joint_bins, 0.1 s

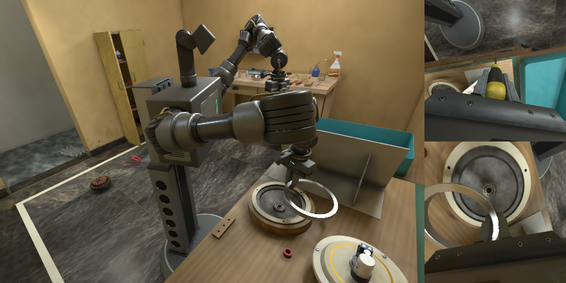R joints 110 18 -110 109 -68 18 128, 467 -118 116, -9 4 -100, -79 61 9, 13. L joints 149 37 -123 132 -64 38 136, 381 255 286, -1 0 -100, 71 71 0, 29. Torso joints 689. Base. Camera 410 -756 634, -31 82 -48, 95 31 -7

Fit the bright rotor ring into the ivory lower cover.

128 131 131 143 130 127 130 0 128 128 128 128 128 128 128 0 128 128 128 128
